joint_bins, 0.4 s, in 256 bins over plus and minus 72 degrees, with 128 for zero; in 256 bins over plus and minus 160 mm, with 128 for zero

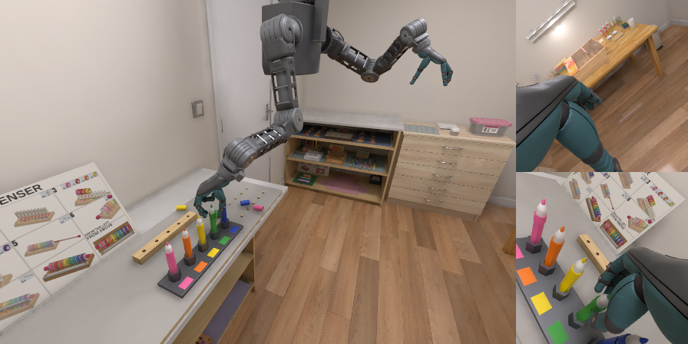R joints 13 -2 85 93 -44 -72 62, 80 -692 126, 1 0 -100, -79 -61 -1, 30, tips 15 24 124, 24 69 125, 6 69 125, -10 40 66. L joints 50 39 -42 117 38 -98 49, 543 168 478, 0 0 -100, -100 0 0, 96, tips 15 12 123, 21 -106 124, 4 -106 125, -13 -107 122. Torso joints 728. Base. Camera 571 -1109 570, -53 73 -43, 81 58 -1

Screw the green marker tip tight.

92 123 115 139 197 152 58 81 128 128 128 128 128 128 128 128 128 128 128 128 128 128 128 128 128 128 128 255 128 128 128 128 128 128 128 128 128 128 128 128 128 128 128 128
